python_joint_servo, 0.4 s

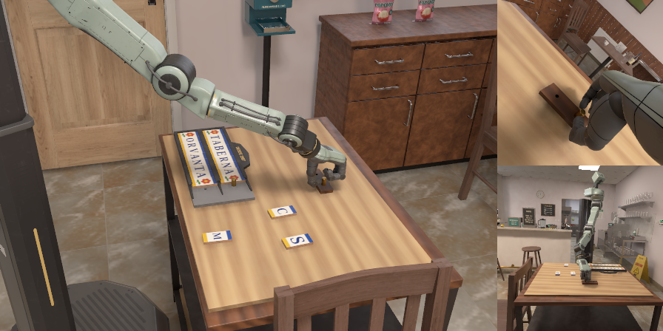R joints 49 42 31 34 -44 -55, 626 -477 33, 7 -2 -100, 97 -22 7, 9, tips 22 36 129, 24 76 131, 8 52 90, -13 49 80. Torso joints 746. Base. Camera -478 -1356 944, 57 63 -52, 75 -67 1
arm.servo_j([0.852, 0.737, 0.547, 0.595, -0.763, -0.961])
arm.gripper.move(0.009)
arm.move_thumb(0.022, 0.036, 0.129)
arm.move_index(0.024, 0.076, 0.131)
arm.move_middle(0.008, 0.052, 0.090)
arm.move_ring(-0.013, 0.049, 0.080)
torso.move(0.746)
base.move(0.000, 0.000, 0.000)

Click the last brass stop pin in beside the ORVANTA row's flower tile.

arm.gripper.move(0.003)
arm.move_thumb(0.022, 0.040, 0.129)
arm.move_index(0.025, 0.069, 0.131)
